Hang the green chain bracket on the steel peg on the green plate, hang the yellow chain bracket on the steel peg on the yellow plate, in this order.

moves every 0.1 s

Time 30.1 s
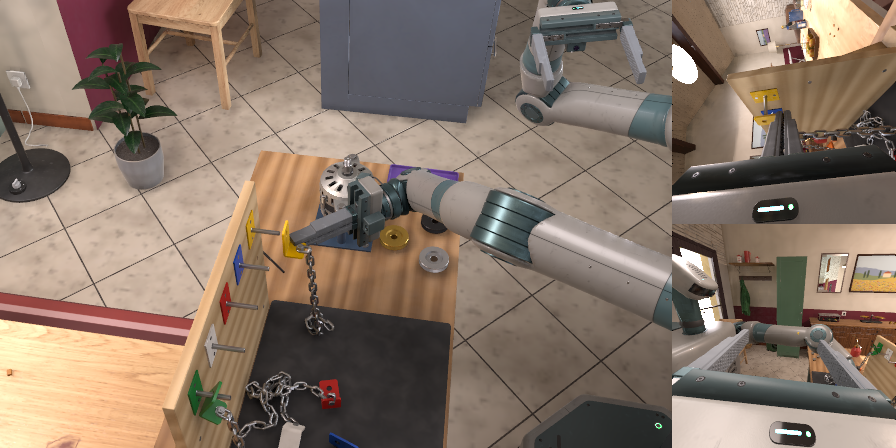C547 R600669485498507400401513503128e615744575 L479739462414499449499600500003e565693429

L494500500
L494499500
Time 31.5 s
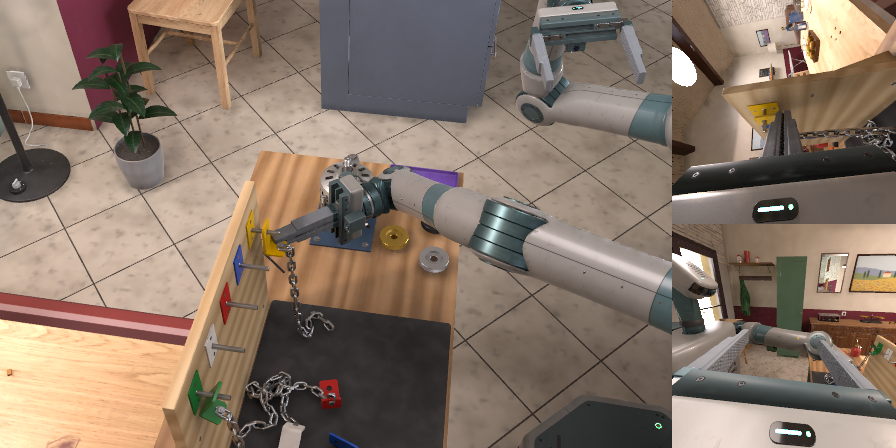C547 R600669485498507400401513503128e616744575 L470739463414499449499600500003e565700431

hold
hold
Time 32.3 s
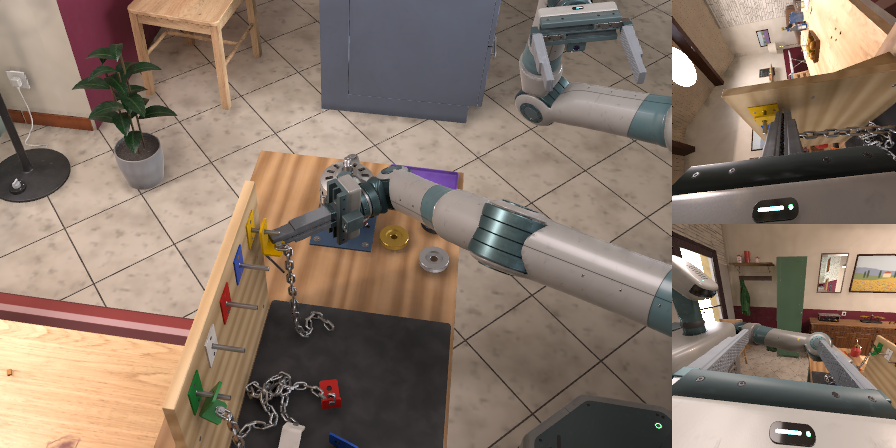C547 R600669485498507400401513503128e615744575 L469739464414499449499600500003e565701431

hold
L502499498500500500537
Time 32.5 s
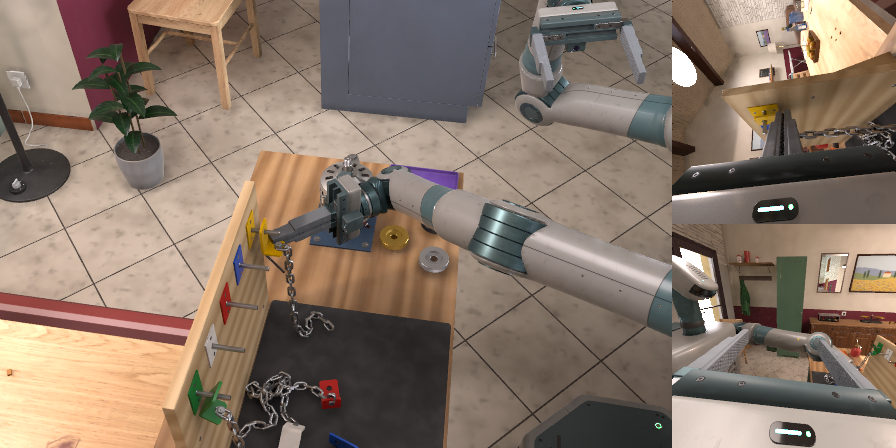C547 R600669485498507400401513503128e615744575 L469739464414499449499600500006e565701431

hold
hold
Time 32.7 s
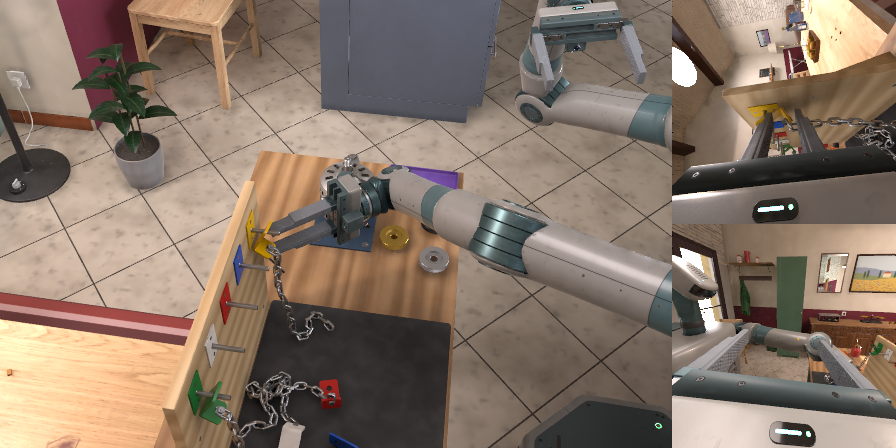C547 R601669485498507400401513503128e615744575 L469739463414499449499600500040e565701431

hold
hold
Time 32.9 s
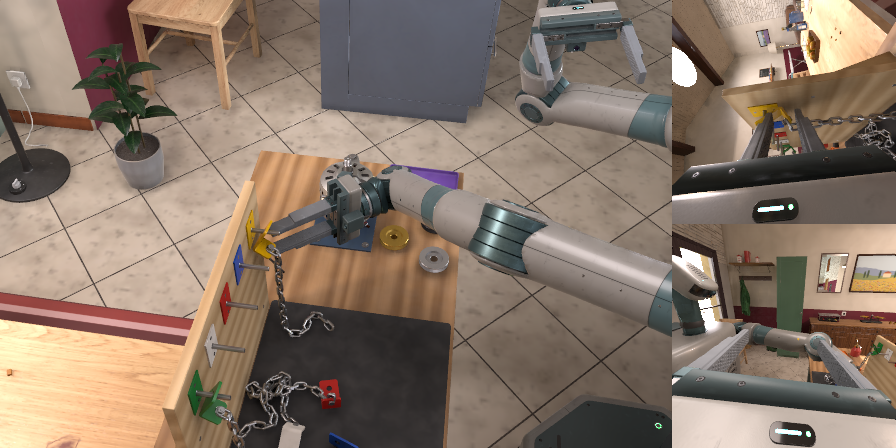C547 R601669485498507400401513503128e615744575 L469739463414499449499600500040e565701431

L505499500
L512499504500500500512
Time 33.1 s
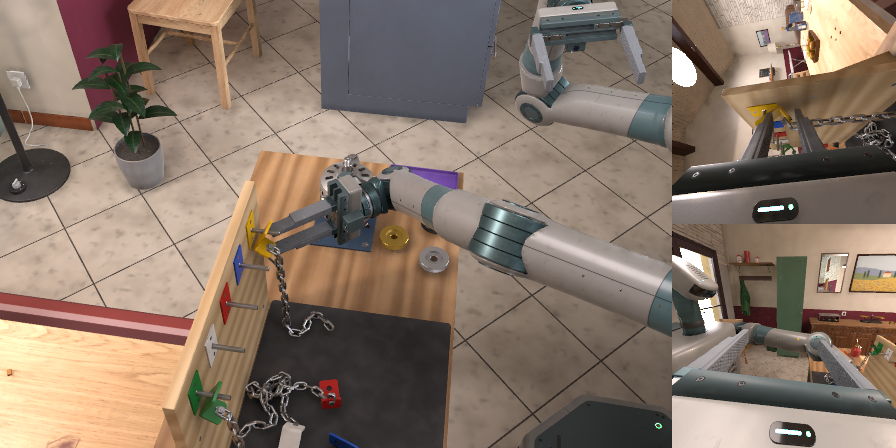C547 R600669485498507400401513503128e615744575 L470739464414499449500600500040e565701431

L521499510
L530499516500500500527
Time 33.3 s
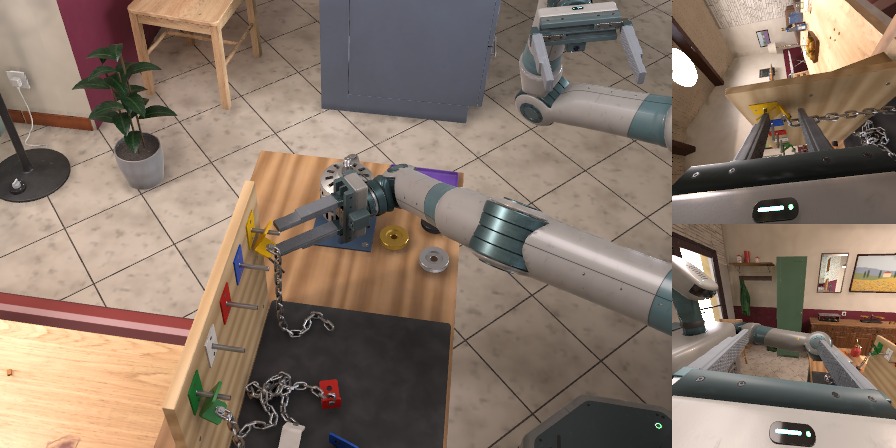C547 R600669485498507400401513503128e615744575 L473740466414499449500600500067e565700432

L537498518
L541498519500499500525
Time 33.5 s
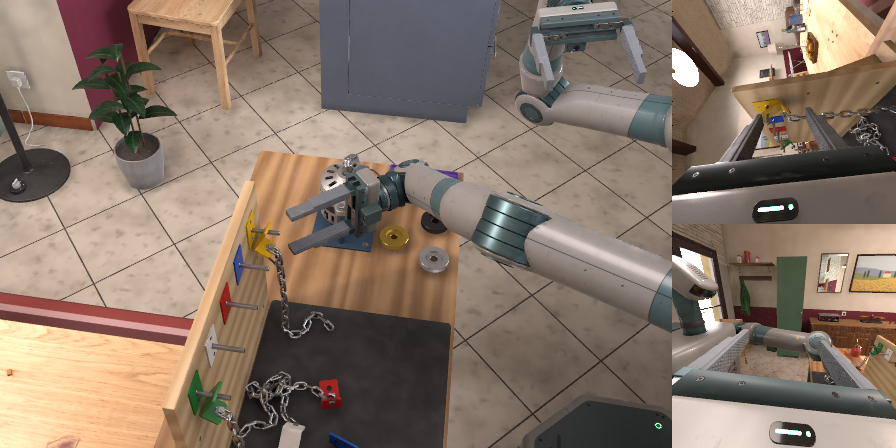C547 R600669485498507400401513503128e615744575 L477740468414500449500600500078e566699433

L542496515
L543495510500499500518
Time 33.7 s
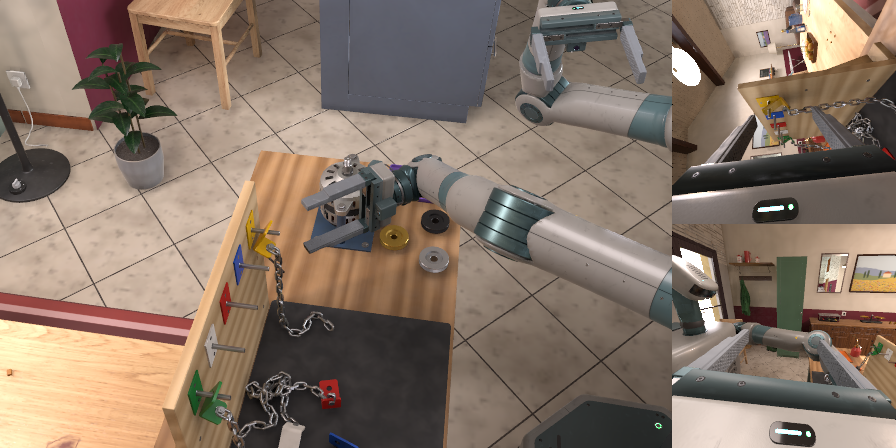C547 R601669485498507400401513503128e615744575 L484739472414500449500600500103e567698435

L540494503
L537494499500500500507
